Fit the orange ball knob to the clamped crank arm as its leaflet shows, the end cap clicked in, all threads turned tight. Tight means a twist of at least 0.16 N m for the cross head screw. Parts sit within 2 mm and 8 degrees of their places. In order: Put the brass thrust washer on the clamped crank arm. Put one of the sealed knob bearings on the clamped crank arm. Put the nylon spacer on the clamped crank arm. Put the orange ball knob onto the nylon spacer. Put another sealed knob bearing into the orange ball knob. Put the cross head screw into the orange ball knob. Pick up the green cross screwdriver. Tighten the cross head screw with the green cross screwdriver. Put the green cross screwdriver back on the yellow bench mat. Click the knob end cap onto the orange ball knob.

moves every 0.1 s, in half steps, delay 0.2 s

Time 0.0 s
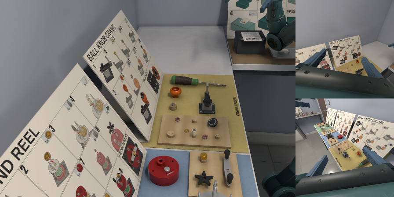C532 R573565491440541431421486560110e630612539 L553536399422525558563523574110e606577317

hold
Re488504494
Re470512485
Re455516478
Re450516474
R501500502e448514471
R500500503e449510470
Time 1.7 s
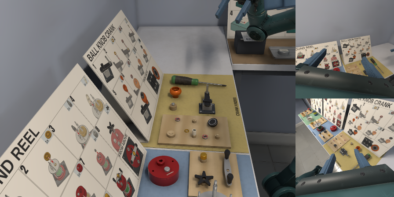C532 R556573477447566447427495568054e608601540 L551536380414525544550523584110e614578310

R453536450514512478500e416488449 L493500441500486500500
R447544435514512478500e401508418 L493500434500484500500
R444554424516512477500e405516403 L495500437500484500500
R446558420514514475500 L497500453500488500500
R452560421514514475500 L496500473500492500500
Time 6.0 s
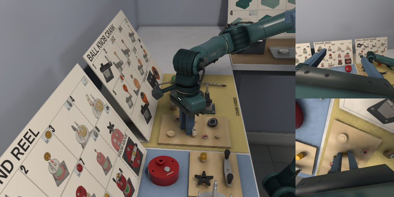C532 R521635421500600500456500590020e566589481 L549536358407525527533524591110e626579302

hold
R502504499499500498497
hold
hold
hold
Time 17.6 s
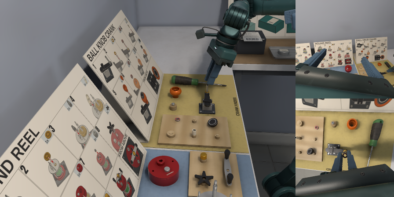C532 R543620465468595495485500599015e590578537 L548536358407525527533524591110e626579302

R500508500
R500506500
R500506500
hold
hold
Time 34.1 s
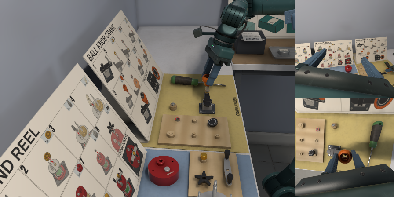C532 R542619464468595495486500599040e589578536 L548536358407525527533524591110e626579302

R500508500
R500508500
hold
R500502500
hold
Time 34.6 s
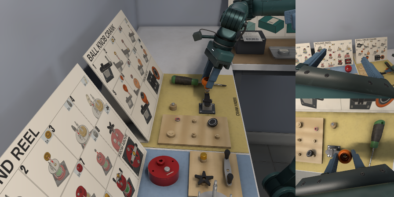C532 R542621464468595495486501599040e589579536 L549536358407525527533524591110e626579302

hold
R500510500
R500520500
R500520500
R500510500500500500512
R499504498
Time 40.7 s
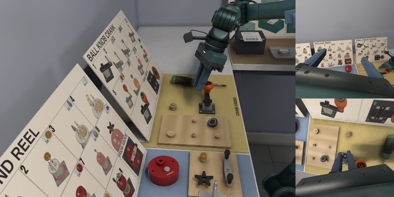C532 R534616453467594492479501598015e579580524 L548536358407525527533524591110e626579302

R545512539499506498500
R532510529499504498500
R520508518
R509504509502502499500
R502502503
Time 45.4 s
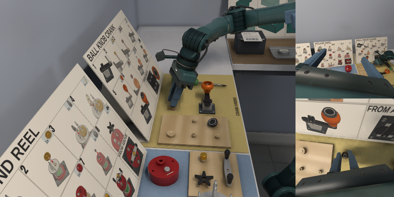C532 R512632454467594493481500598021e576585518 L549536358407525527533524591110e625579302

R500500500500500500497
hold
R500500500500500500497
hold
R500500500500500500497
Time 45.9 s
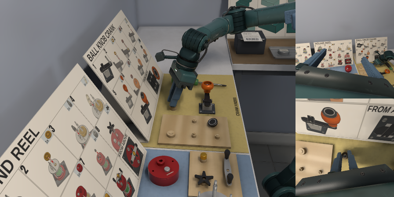C532 R512632454467594493481500598015e576585518 L549536358407525527533524591110e625579302

hold
R500500500500500500497
hold
R500500500500500500497
hold
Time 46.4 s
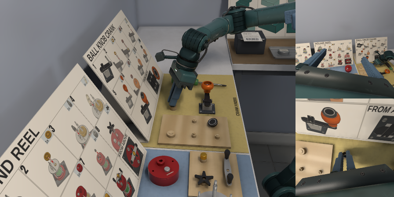C532 R512632454467594493481500598010e576585518 L549536358407525527533524591110e625579302

hold
hold
R500480500
R504458502
R522438507
R542434515500502500500
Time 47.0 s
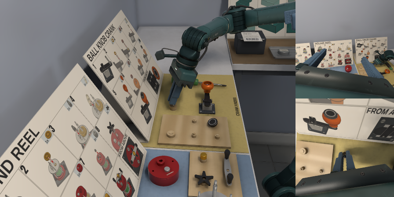C532 R512629454467594493481500598009e575585518 L548536358407525527533524591110e625579302

R564440521500504500500
R583456527
R592470531502504499500
R592484531
R583498527499502498500
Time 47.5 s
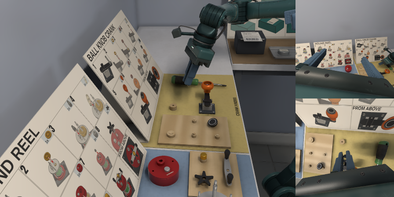C532 R527615459466594494483500598009e580579526 L549536358407525527533524591110e625579302

R568508523499502498500
R550512516
R534510510
R521508505
R511504505
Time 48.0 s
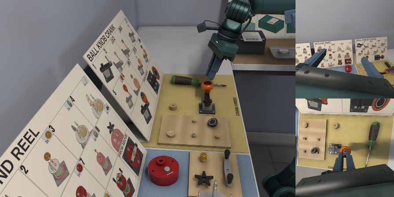C532 R545615465466594494485500599009e589577537 L549536358407525527533524591110e625579302

R504502502
hold
hold
R486504498
R475506496
R475510496
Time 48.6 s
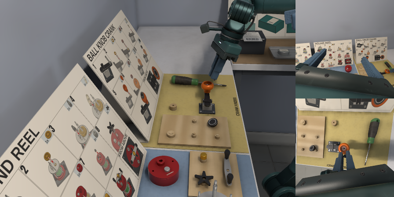C532 R547616465467594494485501599009e591577538 L549536358407525527533524591110e625579302

R480512497500502500500
R487512499
R494512499
R499510498
R500506500
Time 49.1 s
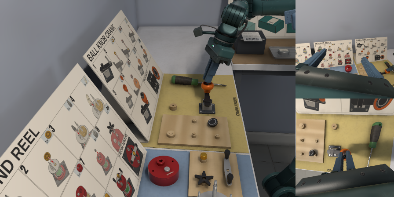C532 R542618465467594495486500599009e589579536 L549536358407525527533524591110e625579302

R500504500
hold
hold
R500502500500500500509
hold
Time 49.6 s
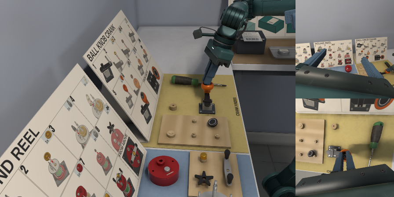C532 R541620464467594495485500599009e589579536 L549536358407525527533524591110e625579302

hold
hold
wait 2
R493482515500506493532
R483468531500514486500
R464476557499522481500e503478508
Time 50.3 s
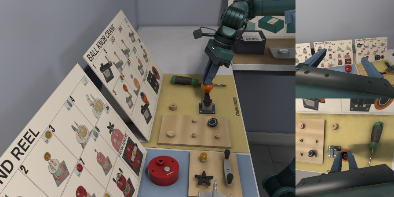C532 R541620464467594495485500599018e589579536 L549536358407525527533524591110e625579302

R449500580499526478500
R440512596498528477500
R440514596498528477500
R448516586499526478500
R456520570499522481500
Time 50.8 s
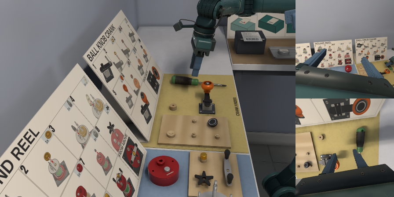C532 R531617481483599499505502600050e590576537 L549536358407525527533524591110e626579302

R468526549500518486500
R482530527500512490500
R494524512501508494500
R498514504
hold
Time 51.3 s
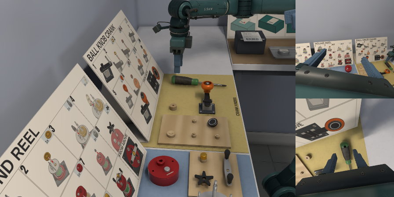C532 R522623497499600499523501597050e587577535 L549536358407525527533524591110e626579302

hold
hold
R502516496500498500500
R504532495
R504540495500498500500
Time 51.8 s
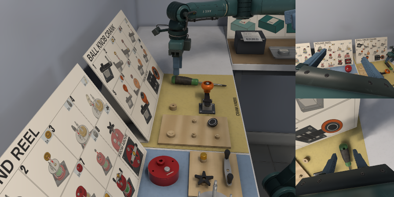C532 R521625497500600500525500597050e587577534 L549536358407525527533524591110e626579302

R502538496
R502534499
R500528500
R498518501
R500510500
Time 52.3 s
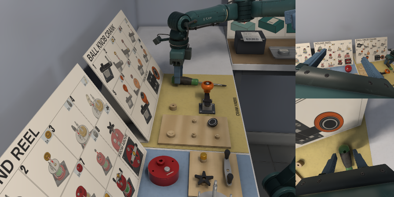C532 R522634496500600500524500597050e588580534 L549536358407525527533524591110e626579302

hold
R500500500
hold
R500500500500500500460
R500500500500500500460
R500500500500500500460
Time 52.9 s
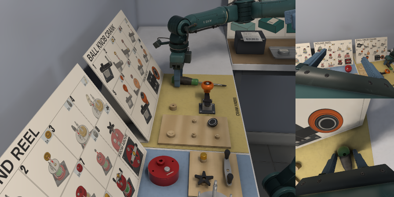C532 R522636496500600500524500597050e588581534 L549536358407525527533524591110e626579302

R500500500500500500460
hold
hold
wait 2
R498486501502500506509
R497472500504500517500
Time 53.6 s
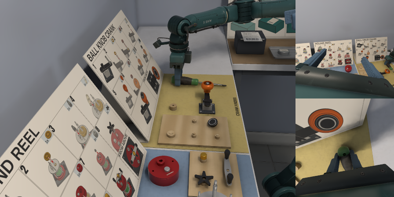C532 R522636496500600500524500597032e588581534 L549536358407525527533524591110e626579302

R496456501507500527500
R494446502509500533509
R492440503509500538500
R490442502509500538500
R488444504509500538500
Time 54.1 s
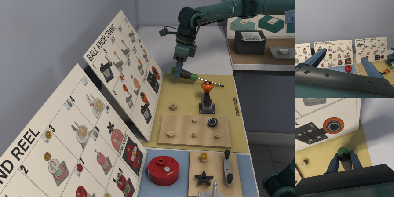C532 R521626497479598505524500597033e592578539 L549536358407525527533524591110e626579302

R487446502509500538500
R487448502509500538500
R485450503509500538500
R483454504509500538500
R482456505509500538500
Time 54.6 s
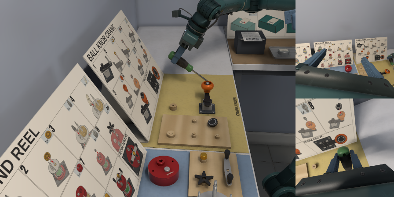C532 R517612497447584513524500597033e598574544 L549536358407525527533524591110e626579302

R482460505510500539500
R486464505510500539500
R510470498510500539500
R533476491508500536500
R542484490506500523500
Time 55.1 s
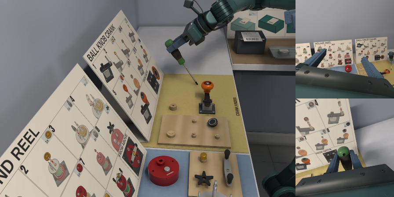C532 R513601499421559519524500597033e603573547 L549536358407525527533524591110e626579302

R538494491
R540500491
R546504489498500494500
R552508488497500485500
R551508489494500475500
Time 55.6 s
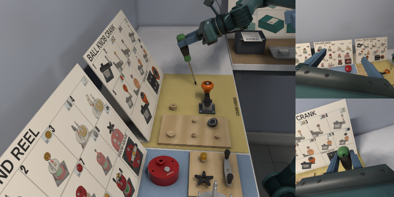C532 R524596496413545521523500597033e609571550 L549536358407525527533524591110e626579302

R544508489493500466500
R536506492491500462497
R525506494490500461496
R517506496490500461509
R508504497491500462500
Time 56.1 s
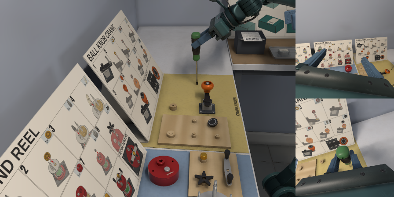C532 R535597493427566517523500597031e610568551 L549536358407525527533524591110e626579302

R504502499491500462500
R503502498491500462500e471498486
R502502499492500464500
R503502500492500464500
R503504500491500462500
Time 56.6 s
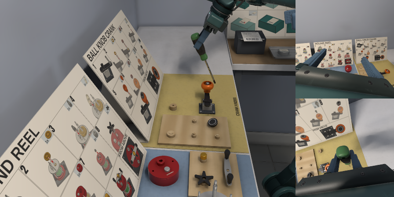C532 R537598493455589510523500597031e604569548 L549536358407525527533524591110e626579302

R502502499491500462500
R502502499491500462500
R504502499492500464500
R503502500493500466500e472494481
R502500499495500479500
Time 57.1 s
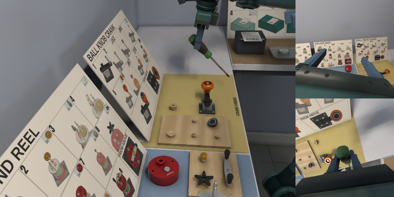C532 R538599493487599503523501597031e596570542 L549536358407525527533524591110e626579302

hold
hold
hold
R494498502504500512500
R490496502507500527500
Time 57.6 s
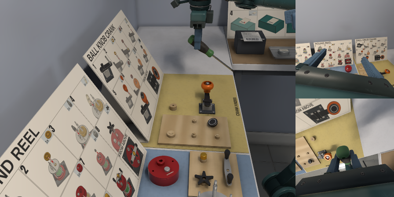C532 R538599492500600500523500597031e592569540 L549536358407525527533524591110e625579302

R488494504508500536500
R488494504508500536500
R486492505510500535500
R485492503510500535500
R487492502508500536500
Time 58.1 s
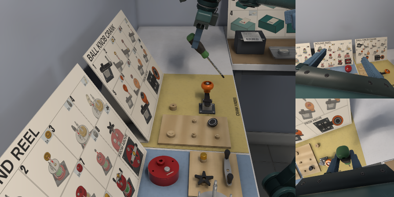C532 R535598493474596506523500597031e597569543 L549536358407525527533524591110e625579302

R488492504508500536500
R488492504508500536500
R488492504508500536500
R490496502510500535500
R488496504510500535500
